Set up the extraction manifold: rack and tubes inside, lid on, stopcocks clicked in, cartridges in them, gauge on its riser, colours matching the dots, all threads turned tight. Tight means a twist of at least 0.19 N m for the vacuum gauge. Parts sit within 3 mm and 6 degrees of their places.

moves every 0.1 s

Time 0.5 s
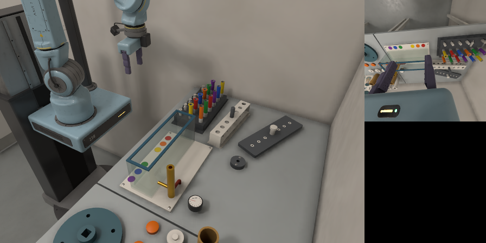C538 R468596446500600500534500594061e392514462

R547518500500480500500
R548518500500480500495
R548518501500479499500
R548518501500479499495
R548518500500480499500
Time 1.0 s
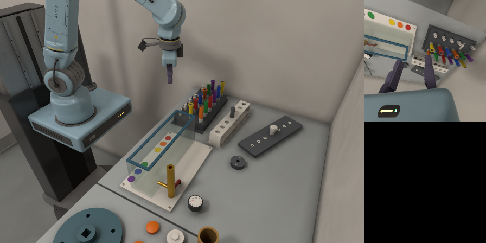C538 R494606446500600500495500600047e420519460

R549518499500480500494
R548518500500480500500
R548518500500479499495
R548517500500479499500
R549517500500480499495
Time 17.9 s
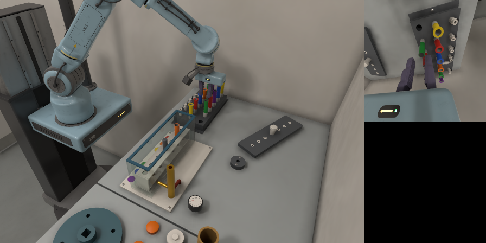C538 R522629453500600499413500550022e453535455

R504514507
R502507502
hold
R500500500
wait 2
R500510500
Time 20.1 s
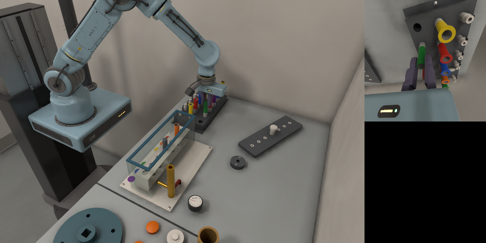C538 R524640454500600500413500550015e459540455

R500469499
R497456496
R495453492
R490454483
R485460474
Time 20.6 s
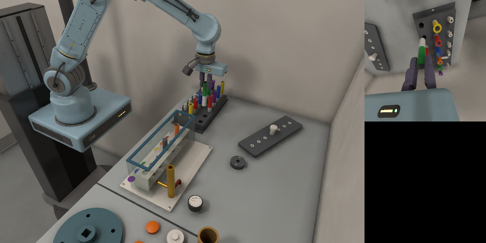C538 R521619450501600499413501550015e448532454

R480469466
R476479461
R474487458
R473491456
R473493455
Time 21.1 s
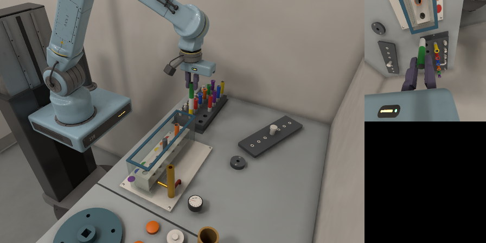C538 R506607426500600500413501550015e435525448

R473493456e484495492
R473493456e486496492
R473494456e487496490
R473496456
R474499457
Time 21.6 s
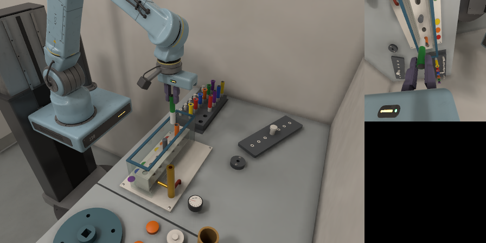C538 R491604403500600500413500550015e427523443

R476508459
R478519464
R484530473
R489536482500500500500
R495534491
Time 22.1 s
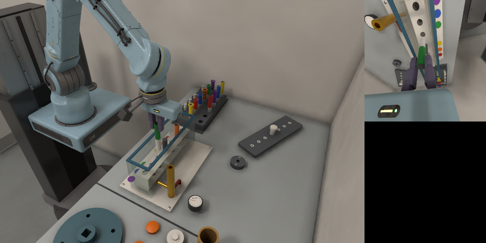C538 R482618387500600500413500550015e428526434

R497528497500500500500
R499515500
R500504500
hold
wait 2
R500509500
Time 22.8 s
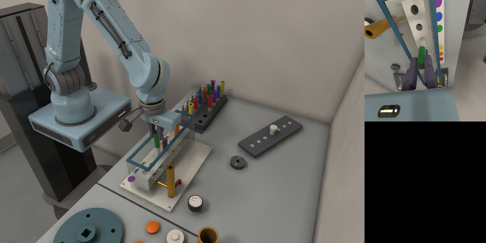C538 R481624387500600500413500550015e430527431

R501518500
R501524500
R500524500499500500500
R500521500
R500515500
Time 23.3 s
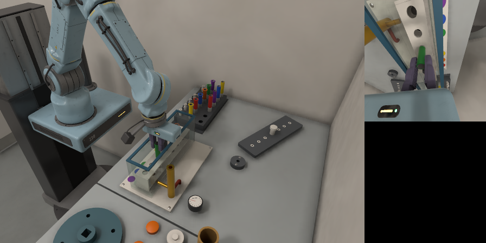C538 R482635387500600499413500549015e435531428

R500508500
hold
hold
R500500500500500500510
R500500500500500500507
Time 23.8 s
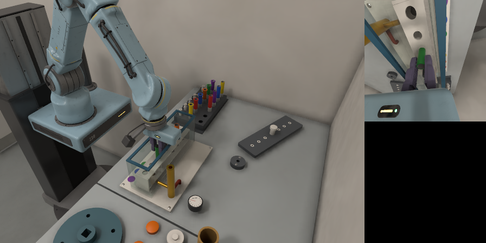C538 R482637387500600499413500549017e436532427

hold
hold
R499497500
R498491501
R499482503
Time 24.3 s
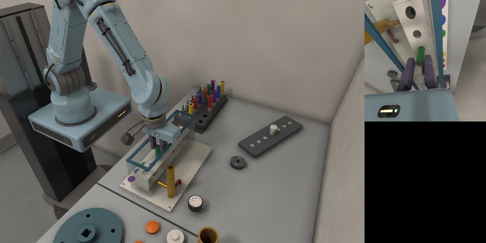C538 R481634387500600499413500550022e434531428

R501473505
R507473512
R514483523
R520494533
R525500541
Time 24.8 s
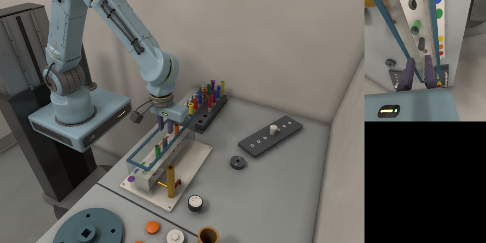C538 R488625399500600499413500549022e432527435

R527502544
R527502546
R526502545e514503519
R527502546e515504519
R528502545501500500500e516505518
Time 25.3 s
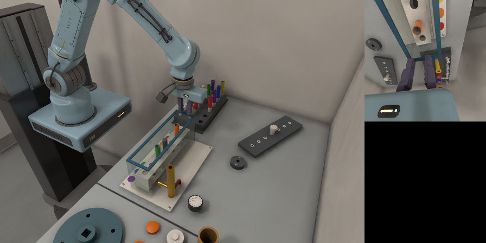C538 R503626424500600499413500549022e439528445

R527502544
R527502545
R527502545
R527502545
R527502545
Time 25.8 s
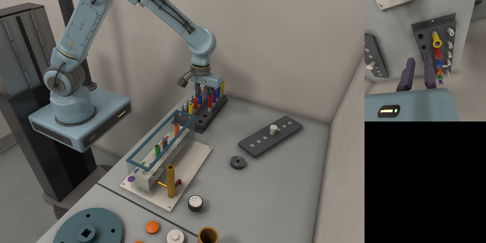C538 R519627448500600500413500549022e449533454

R525502542
R522504536
R516508526
R510514516
R505514508
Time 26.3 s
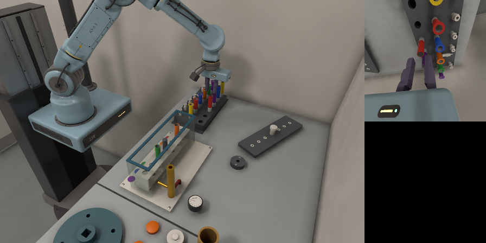C538 R528632463500600500413500549022e458539462

R502508503
hold
hold
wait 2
R499510500
R500520499
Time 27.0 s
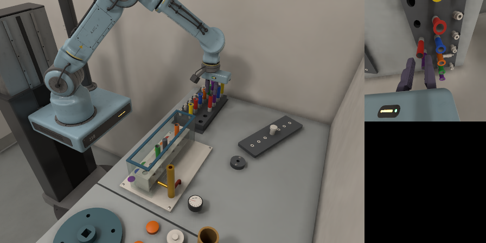C538 R528634464500600500413500549022e459540462

R502519499
R502513499
R501506499
R501503499
hold
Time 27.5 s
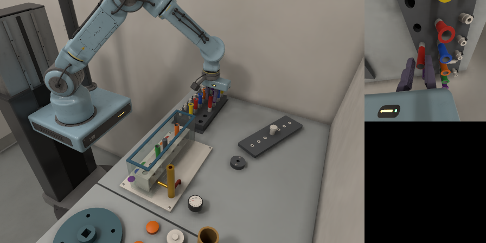C538 R529641463500600500413500549022e462543461

hold
R500500500500500500490
hold
hold
hold
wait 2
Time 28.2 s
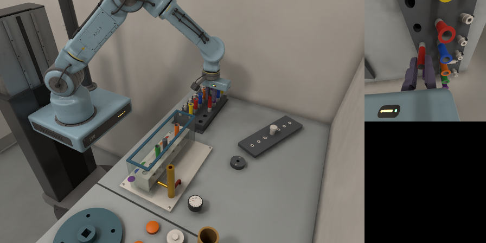C538 R529641463500600500413500549015e462543461

hold
R500500500500500500495
hold
hold
R500485500
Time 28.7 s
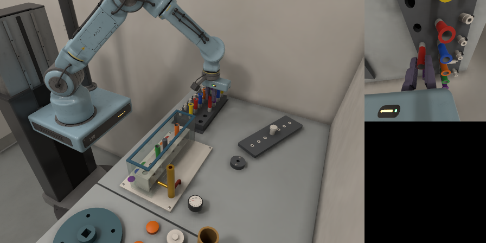C538 R529640463500600500413500549015e462543461

R500470500
R497460496
R494459491
R487465480
R480474469
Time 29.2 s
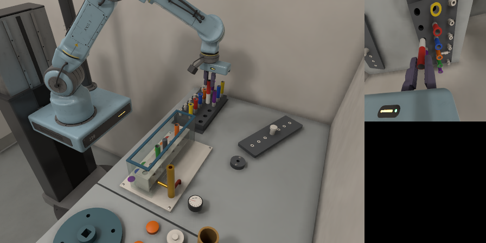C538 R525621457500600500413500549015e453535459

R476479462500500500500
R475479460
R475479460
R475480461
R475480461
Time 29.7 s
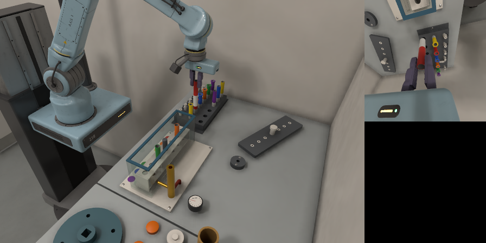C538 R510609435501600500413501549015e438527452

R475483461e480491494
R477495463
R480510469
R487526479
R494536491
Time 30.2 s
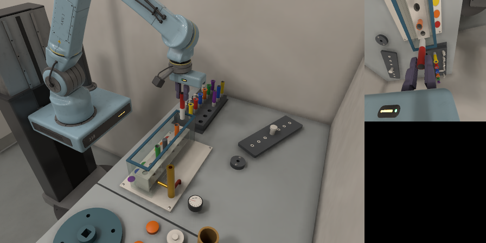C538 R500614420500600500413500549015e433524447

R499535498
R500527500
R500514501
R500505501
hold
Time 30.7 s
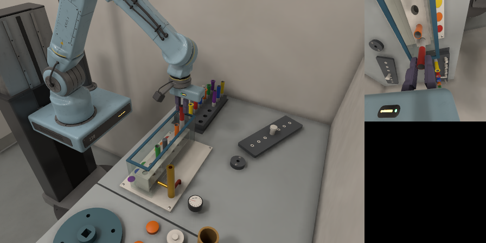C538 R500623419500600500413500549015e437527445

hold
hold
R500508500
R501518499
R501524499
R500525500
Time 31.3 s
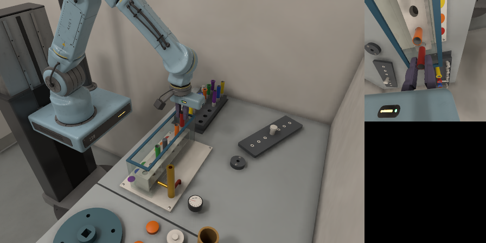C538 R500631419500600500413500549015e441529444

R500521501
R500516500
R500508500
hold
hold
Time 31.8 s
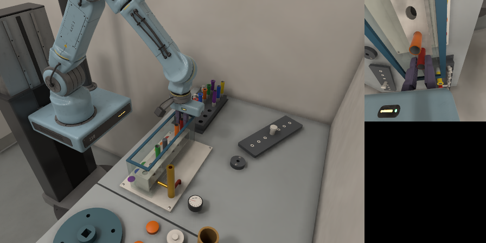C538 R500637419500600500413500549015e444531442

R500500500500500500510
R500500500500500500507
hold
hold
R500500500
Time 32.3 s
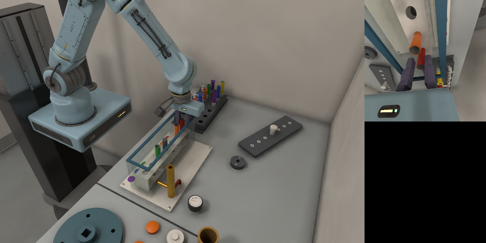C538 R500637419500600500413500549022e444531442

R498494501
R498487502
R499478503
R503472505
R509478515
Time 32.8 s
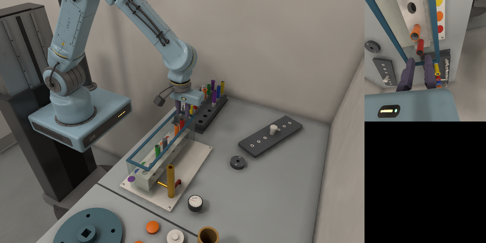C538 R501627421501600500413501549022e439528445

R516488526
R522497535
R525501540
R526503542
R527503543e519510520
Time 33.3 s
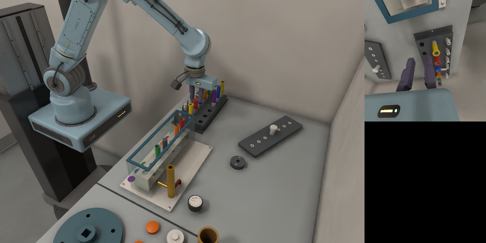C538 R514626442500600500413500549022e445530452

R527503543
R527503544
R526503542
R526503541
R523504537
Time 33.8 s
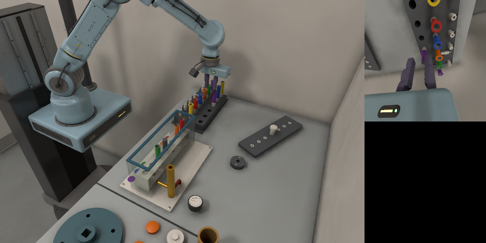C538 R529627465500600500413500549022e456537463

R519506530
R512511520
R506515511
R503511504
R501504501
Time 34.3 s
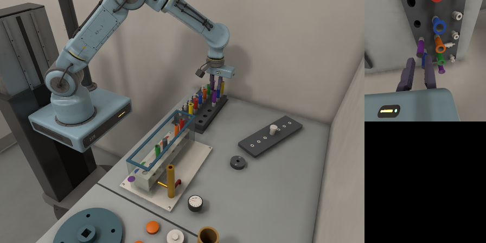C538 R534633473500600500413500549022e462543467

hold
hold
hold
R500510500
R500520500
R501520499
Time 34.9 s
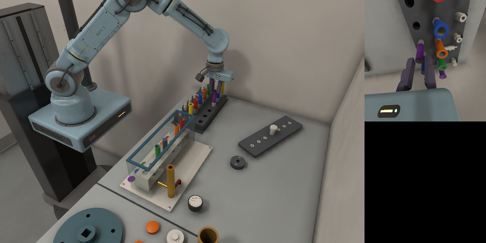C538 R534638473500600500413500549022e464544467

R502513498
R502507499
hold
R500500500
R500500500500500500490
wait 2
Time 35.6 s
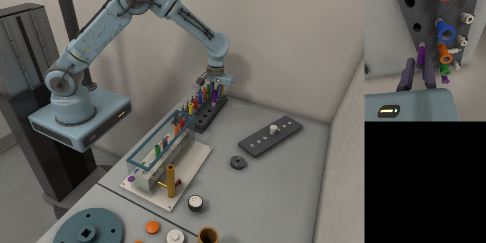C538 R534641472500600500413500549022e466546467

hold
hold
hold
hold
R500499500500500500495
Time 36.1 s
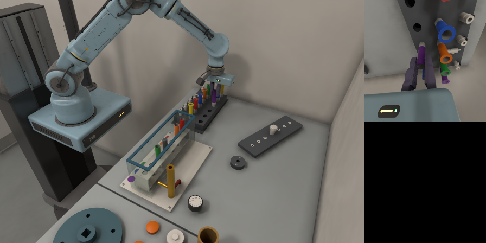C538 R534641472500600500413500549015e466546467

hold
hold
hold
R500485499
R500468499
R497456496
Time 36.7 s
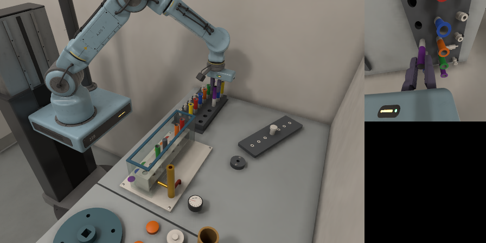C538 R534636472500600500413500549015e463544467

R495452491
R489454481
R484460472
R478472463
R476482459e476483487
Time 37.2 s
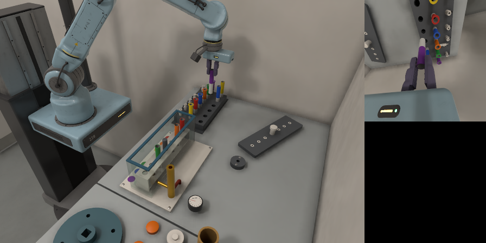C538 R527612460501600500413501549015e450533461

R474489456
R473494455
R473496453
R473495454
R473495454
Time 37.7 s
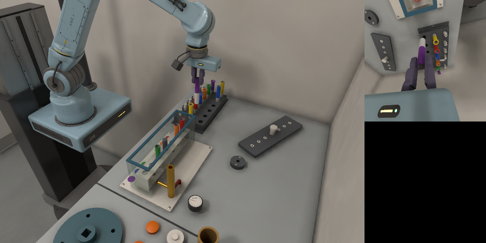C538 R512607435500600500413500549015e438526453

R473495454
R473495454
R473496455
R473496454
R473495454
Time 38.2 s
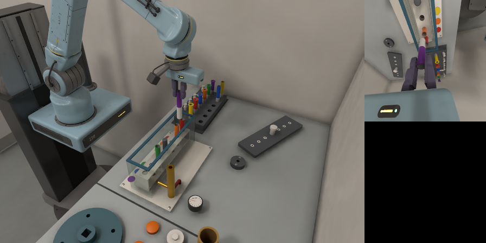C538 R496605410500600500413500549015e429523445

R473495454
R473496454
R473497455
R474501456
R475510458
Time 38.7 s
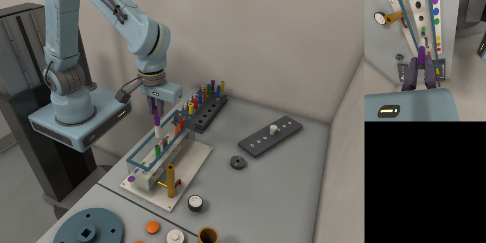C538 R481603385500600500413500549015e425524437

R479520463e505508483
R484530473
R489537482500500500500
R494536490
R498528496
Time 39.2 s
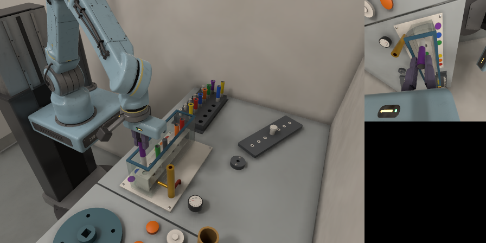C538 R473619372500600500413500549015e429529428

R499516500
hold
R500500500
hold
hold
hold
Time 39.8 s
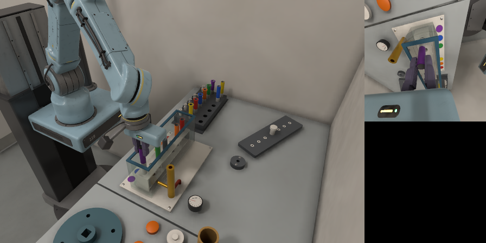C538 R473623372500600500413500549015e430530426

R500509500
R501518500
R501524500
R500524500
R500521500
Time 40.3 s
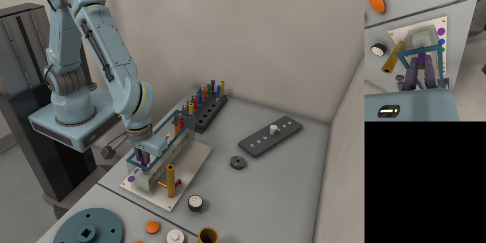C538 R473633372500600500413500549015e433533423

R500515500
R500508500499500500500
hold
hold
R500500500
